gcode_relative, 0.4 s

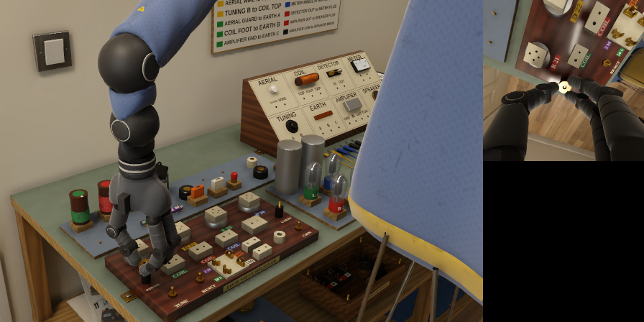R 518 241 76, 0 -1 -100, -93 -37 1, 12, tips 0 -20 177, 15 16 178, -15 13 178. Base. Camera -166 665 670, 65 -62 -44, -68 -73 4

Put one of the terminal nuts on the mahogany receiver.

G91 G1 X0.2 Y0.3 Z0.1 A0.0 B-0.2 C-2.8 S0.0
M100 (thumb) 0.0 0.9 0.0
M100 (index) 0.0 -1.2 -0.6
M100 (middle) 0.0 -1.4 -0.8
